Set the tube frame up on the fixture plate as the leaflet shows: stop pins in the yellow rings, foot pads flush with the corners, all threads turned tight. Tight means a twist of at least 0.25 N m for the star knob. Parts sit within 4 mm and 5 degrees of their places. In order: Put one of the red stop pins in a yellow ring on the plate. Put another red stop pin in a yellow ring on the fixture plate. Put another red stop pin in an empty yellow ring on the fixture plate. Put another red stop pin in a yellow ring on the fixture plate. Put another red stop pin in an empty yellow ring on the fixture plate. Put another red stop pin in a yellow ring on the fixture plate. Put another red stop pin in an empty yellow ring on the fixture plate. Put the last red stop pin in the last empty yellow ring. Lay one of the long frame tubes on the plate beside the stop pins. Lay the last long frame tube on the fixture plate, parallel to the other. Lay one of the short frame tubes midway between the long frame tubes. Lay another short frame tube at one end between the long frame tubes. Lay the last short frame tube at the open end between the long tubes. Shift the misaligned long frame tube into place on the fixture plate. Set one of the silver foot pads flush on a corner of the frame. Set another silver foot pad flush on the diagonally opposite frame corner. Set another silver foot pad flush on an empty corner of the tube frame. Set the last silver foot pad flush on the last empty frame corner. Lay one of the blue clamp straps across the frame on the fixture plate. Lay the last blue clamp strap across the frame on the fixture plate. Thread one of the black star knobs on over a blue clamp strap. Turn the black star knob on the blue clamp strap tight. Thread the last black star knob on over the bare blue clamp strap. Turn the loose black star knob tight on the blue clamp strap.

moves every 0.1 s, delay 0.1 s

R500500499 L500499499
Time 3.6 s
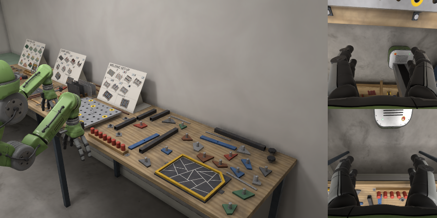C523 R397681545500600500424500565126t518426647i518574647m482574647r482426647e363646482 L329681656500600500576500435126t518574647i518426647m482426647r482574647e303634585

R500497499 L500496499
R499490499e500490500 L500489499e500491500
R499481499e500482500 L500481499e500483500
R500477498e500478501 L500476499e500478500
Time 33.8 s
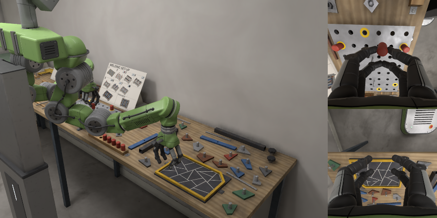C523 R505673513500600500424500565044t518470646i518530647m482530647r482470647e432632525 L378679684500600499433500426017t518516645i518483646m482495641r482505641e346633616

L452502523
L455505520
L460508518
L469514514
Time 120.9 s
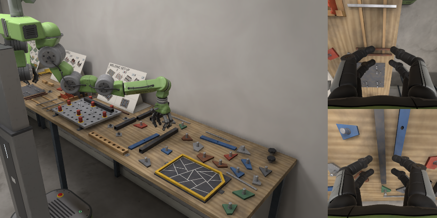C523 R498690624499600500424499564043t518471647i518530647m482529646r482470646e421624619 L248674773500600500433500426034t519525646i518475647m482475647r482525647e273633704

R500509500499499499500
hold
R499501500500500499500
hold
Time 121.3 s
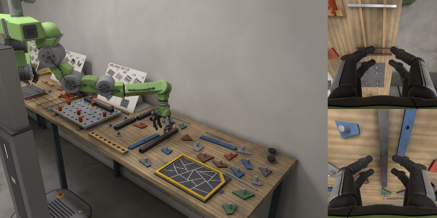C523 R498693624500600500423500564043t519471647i518530647m482529646r482470646e421625619 L248674773500600500433500426034t519525646i518475647m482475647r482525647e273633704

hold
hold
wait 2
R498498501
hold
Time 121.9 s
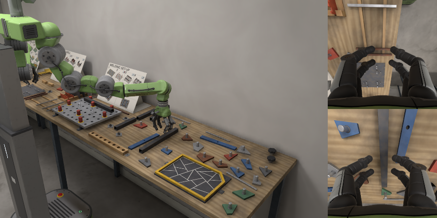C523 R498693624500600500423500564043t518471647i518530647m482529646r482470646e421626619 L248674773500600500433500426034t519525646i518475647m482475647r482525647e273633704

hold
hold
R498510501t500501500i500498500m500499500r500501500
R498521503t500506498i500491498m500491498r500508498
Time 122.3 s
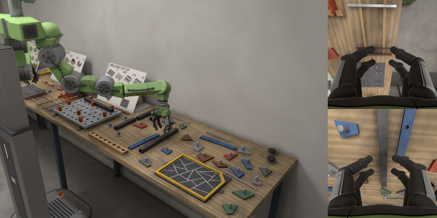C523 R498694624500600500423500564043t519471647i518529647m482529646r482470646e421626619 L248674773500600500433500426034t519525646i518475647m482475647r482525647e273633704

R498525503500499500500t500502500i500498500m500498500r500502500
R499522502t500504499i500494499m500494499r500506499
R498519501t500499501i500502501m500502501r500499501
R499514500r500499501
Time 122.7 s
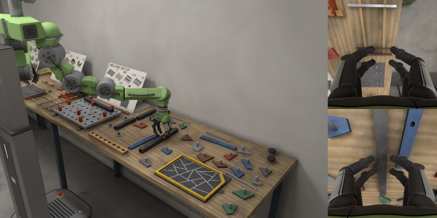C523 R498704626500600500423500563033t518475646i518524646m482524646r482475645e422629620 L248674773500600500433500426034t519525646i518475647m482475647r482525647e273633704

R499508499m500503501
R498503499
R499500499i500501500
hold
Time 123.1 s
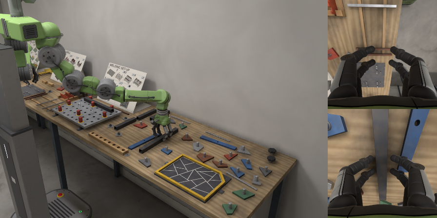C523 R498707625500600500422500563037t518473646i518527647m482527647r482474646e422630620 L248674773500600500433500426034t519525646i518475647m482475647r482525647e273633704

hold
R499499500
Rt500502500i500497500m500497500r500503500
Rt500508500i500492500m500491500r500508500
Rt500512500i500488500m500488500r500512500
Rt500509500i500492500m500492500r500508500
Rt500506497i500490496m500490496r500510496
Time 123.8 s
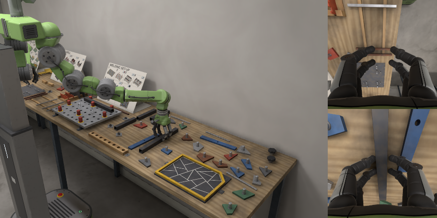C523 R498707625500600500422500563022t519481647i518519647m482519647r482481647e422630620 L248674773500600500433500426034t519525646i518475647m482475647r482525647e273633704

Rt500515492i500477488m500476488r500523488
Rt500524487i500465480m500465479r500535480
hold
R499496500i500467482m500467481
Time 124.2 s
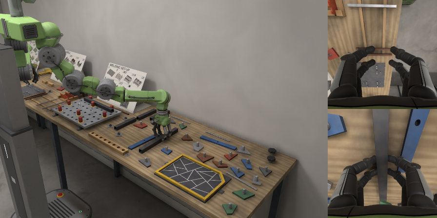C523 R498707626500600500422500563019t519483645i518517645m482517645r482482645e422630620 L248674773500600500433500426034t519525646i518475647m482475647r482525647e273633704

R499487500
R499475500
R498460501500497500500
R493449504500494500500
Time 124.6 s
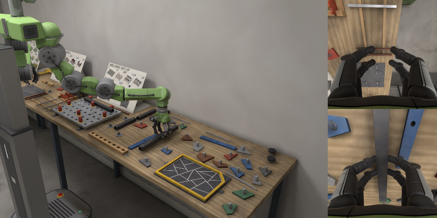C523 R497698626500600500421500562019t519483645i518517645m482517645r482482645e420629620 L248673773500600500433500426034t519525646i518475647m482475647r482525647e273633704

R482451514500491500500
R469461525500488501500
R460475533500486501500
R457486536499486501500
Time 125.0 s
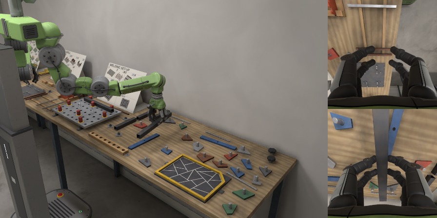C523 R486682635501600501412500548019t519483645i518517645m482517645r482482645e410628623 L248674773500600500433500426034t519525646i518475647m482475647r482525647e273633704

R455494537499486501500
R456496537500486501500
R455498536500486501500
R455499536500486501500
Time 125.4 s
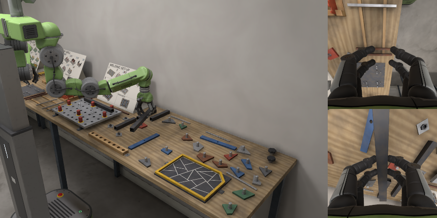C523 R468681651501600500404501529019t519483645i518517645m482517645r482482645e395632627 L248674773500600500433500426034t519525646i518475647m482475647r482525647e273633704

R455499537500486501500
R455499537500486501500
R456499537500486501500
R456499536500486501500
